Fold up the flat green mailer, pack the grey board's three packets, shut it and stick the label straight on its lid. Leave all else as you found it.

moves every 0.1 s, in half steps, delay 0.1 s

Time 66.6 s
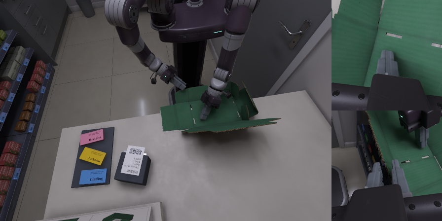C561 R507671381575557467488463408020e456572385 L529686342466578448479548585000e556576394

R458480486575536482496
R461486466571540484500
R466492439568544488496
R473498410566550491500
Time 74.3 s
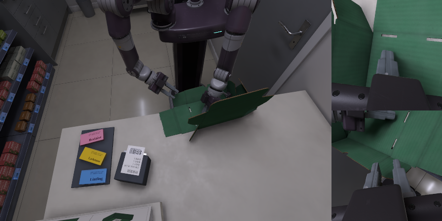C561 R496669370576561478449535422024e454564386 L529687341466578447479548585000e556576394

R529502553432446514500
R539512534426458520506
R547516520425466521500e523532492
R552518515425466521505
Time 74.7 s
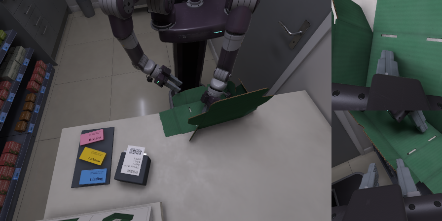C561 R502669379577559476478489403035e454567388 L529687341466578447479548585000e556576394

R552520515423468522500
R547518515426470520500
R528510510454482512500
R509500504484494504500
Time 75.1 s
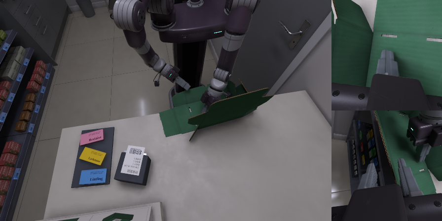C561 R513674382576553463506437423040e461577386 L529687341466578447479548585000e556576394

hold
hold
R503500501
hold
R506504494500496500497
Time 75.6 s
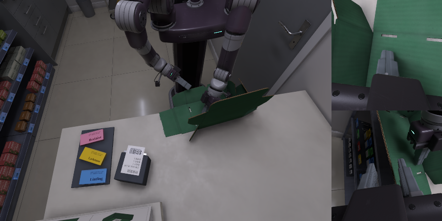C561 R514674383576552461509432428040e462579386 L529687341466578447479548585000e556576394

R515516482497488499497
R523524471497480499500
R524526469497480499500
R523522476499484498495
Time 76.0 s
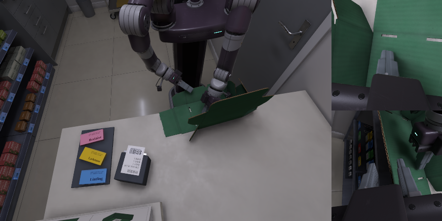C561 R517678379580551467515431429037e466581383 L529687341466578447479548585000e556576394

R525518487
R519510494498500501468
R509504500
R503500501
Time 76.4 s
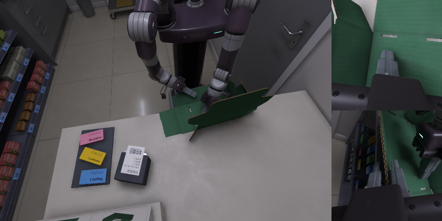C561 R522682375582550473519430431008e471585380 L529687341466578447479548585000e556576394

hold
hold
hold
R502498499506500503500 L506478511
R504494498517500507500 L513426516
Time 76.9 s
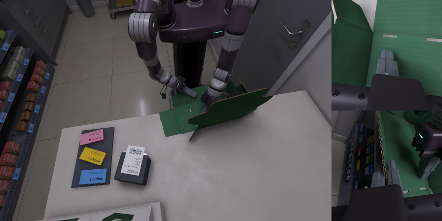C561 R522682375582549472518430431007e471585380 L529687341466578447479548585000e556576394

R507490496531502511500 L527390517500484509500
R510488497544506515500 L545386523502458524500
R509488495553508514500 L560394526501440536500
R510492492558510514500 L570404523500432541500
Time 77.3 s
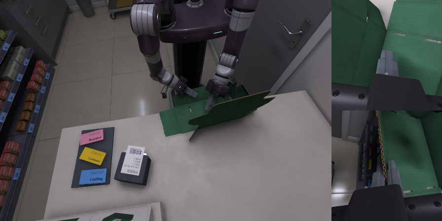C561 R523680374578560483521449417007e476577379 L534667345468576443463545581000e560558402

R510494492554510511500 L578424521504430541510
R508496493546510509500 L588450520510430540508
R504498495536508508500 L597470520515432540504
R504498498523506505500 L602478520516432541500
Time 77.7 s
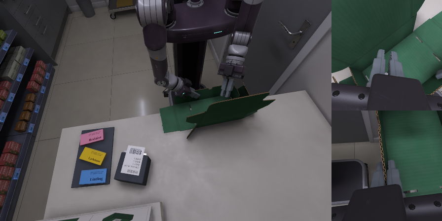C561 R525679372572569504517487402007e482570377 L551651350479570432416524550008e568544413

R503498501513504502500 L603482521516430541506
R501500502505502502500 L603484521515432540500
L603502514514446538513
L602530503509470534500
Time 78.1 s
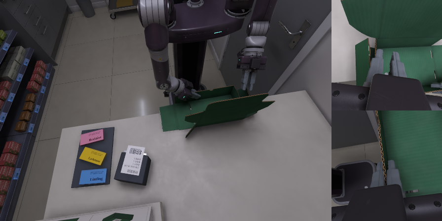C561 R525679372571569510515499401007e483570376 L574647355492574433400491502016e578539418

L596556496504488532514
L579576494502496529500
L550564496500500521500
L521528500
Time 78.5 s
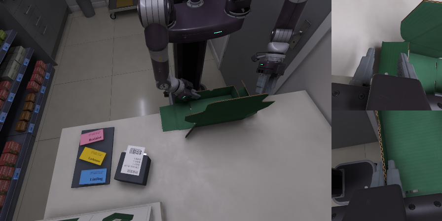C561 R525679371571569510514499401007e483570376 L593658354482574435407466488043e597548409

hold
L496496502
hold
hold
